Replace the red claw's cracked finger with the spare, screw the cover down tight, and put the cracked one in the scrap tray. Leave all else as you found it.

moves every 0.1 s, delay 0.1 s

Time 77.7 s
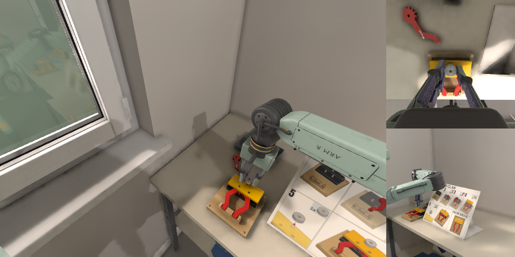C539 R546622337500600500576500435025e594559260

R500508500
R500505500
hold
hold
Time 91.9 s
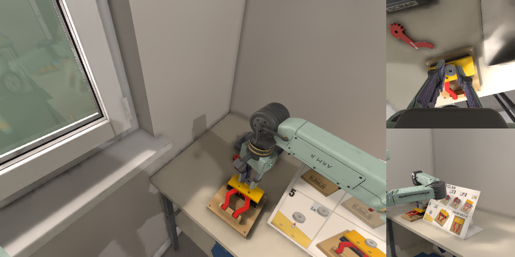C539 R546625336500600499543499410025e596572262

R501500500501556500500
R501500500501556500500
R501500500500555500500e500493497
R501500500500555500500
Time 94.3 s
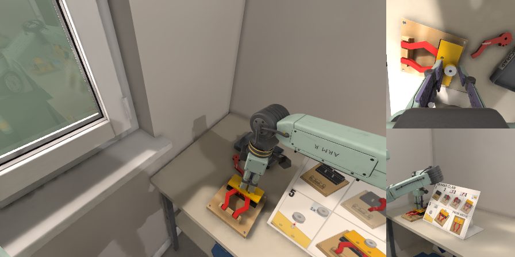C539 R546625337500600500530500595035e592551260

R500500499500447499500e505517500
R500500500500446499500
R500500500500446500500
R500500500500446500500
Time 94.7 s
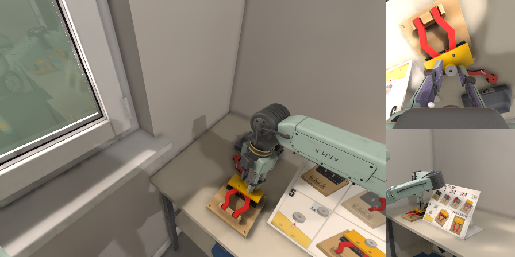C539 R546625336500600500442500581035e594559260

R500500500500445500500
R500501500500446500500
R500500500500446499500
R500500500500446499500
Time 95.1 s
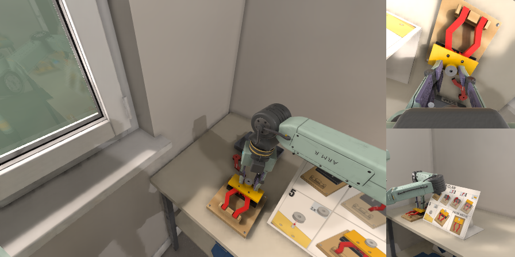C539 R546625336499600500402499521035e595563260

R500500500500446500500e502514502
R500500500499447500500
R500500500500446499500
R499500500500445499500
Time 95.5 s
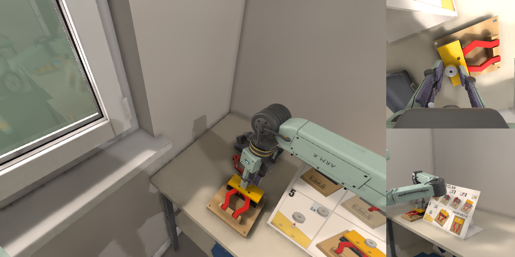C539 R546625336499600500418499443035e596569261

R500500500500445500500
R500500500500446500500
R500501500500447500500
R500500500500445499500e500510503
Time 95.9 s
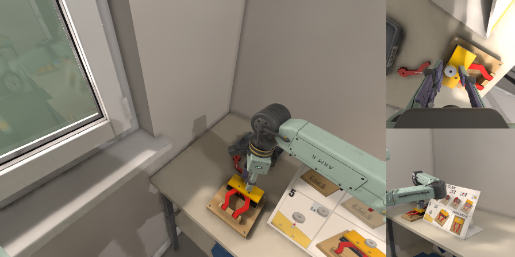C539 R546625336500600500487500401035e596573262

R500500500500445499500
R500500500500446500500
R500500500499446500500
R500500500500447499500e500493499
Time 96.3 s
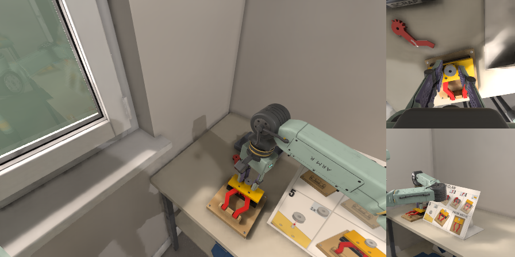C539 R546625336500600500566500425035e597577262

R500500500500447499500
R500500500500446499496
R500500501500445500500
R500500500500451500466
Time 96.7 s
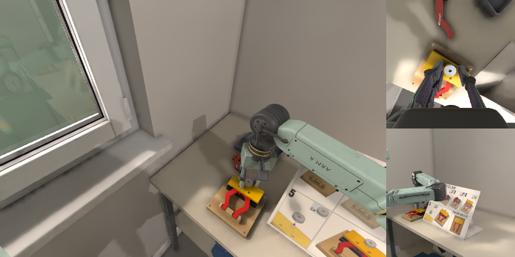C539 R546625337501600500600499497033e597576263

R500500500500468500500
R500500500500488500500
hold
hold
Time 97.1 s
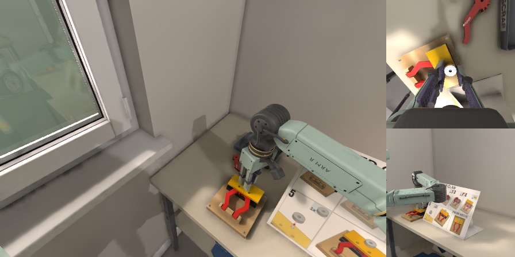C539 R546625337500600500589500545025e597578263

R500500500500524500500
R500500500500547500500
R500500500500553500500
R501501500500553500500
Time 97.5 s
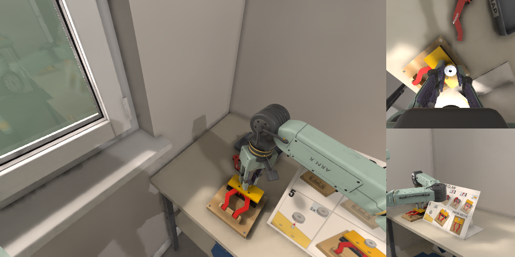C539 R546625336500600500599500510025e597577262

R501501500500554501500
R501501500500555501500
R501501500500554501500
R501501500500555501500
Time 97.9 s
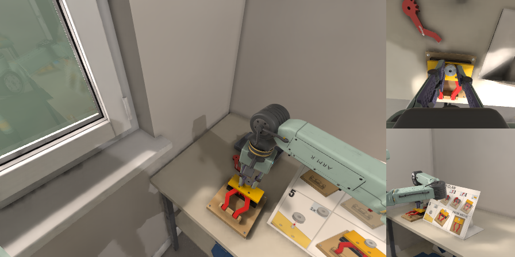C539 R546625336500600500575500434025e596573262

R501501500500555500500
R501501500501555500500
R501501500501554500500
R501501500500555500500
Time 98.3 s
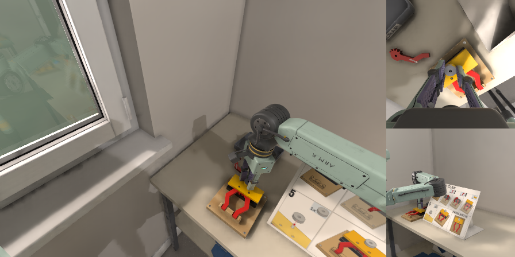C539 R546626336500600500503500400025e596568261

R501501500500556500500
R501501500500555500500
R501501500500554500500
R501501500500555500500
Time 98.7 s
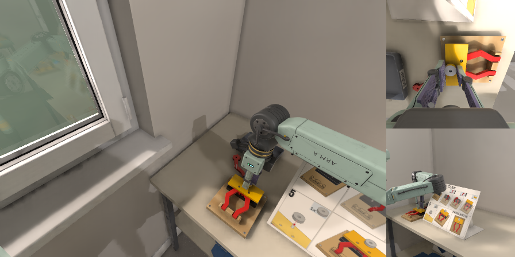C539 R546626337500600500427500431025e595563261

R501501500500554500500
R501501500500554500500
R501501500500556500500
R501501500501555500500
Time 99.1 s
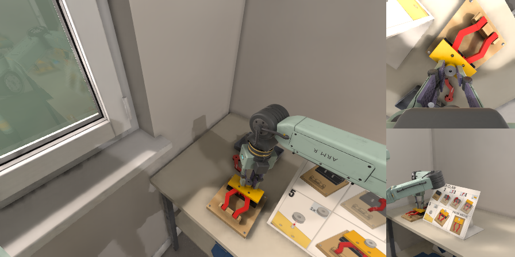C539 R546626337500600500400500507025e594556260

R501501500501555501500
R501501499500553501500e501504499
R501501499500553501500e502507499
R501501499500555501500e500499498
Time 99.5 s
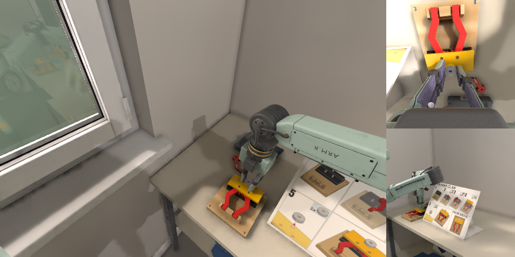C539 R546625337500600501438500579025e593552260

R501501499500554500500e502505500
R501501499500555500500
R501501499500555500500
R501501499500551500510e495487499
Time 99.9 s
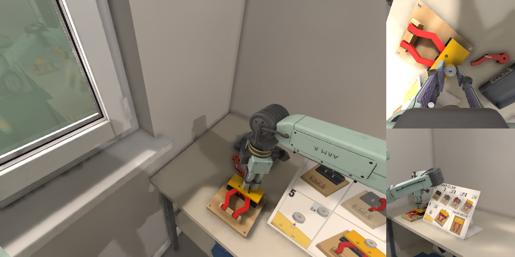C539 R546625337500600500516500599025e592552260

R501501499500531500500
R500500500500507500500
R499499500500478500500
R500500500500456500500
